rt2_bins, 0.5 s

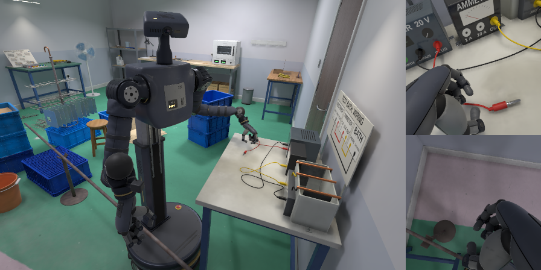R 432 -403 159, 31 55 -78, 7 -83 -56, 11, tips 17 29 106, 17 65 108, 7 43 74, -10 41 66, -21 39 60. L 280 491 51, 10 -35 -93, -95 -30 1, 11, tips 17 -29 106, 17 -66 108, 7 -44 74, -10 -40 66, -21 -39 59. Base. Camera 818 -643 699, -57 69 -44, 76 65 4

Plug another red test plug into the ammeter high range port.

0 128 128 128 128 128 128 226 128 128 128 128 128 128 128 128 128 128 128 128 128 128 128 121 123 121 128 126 115 227 128 128 128 128 128 128 128 128 128 128 128 128 128 128 128 128 128 128
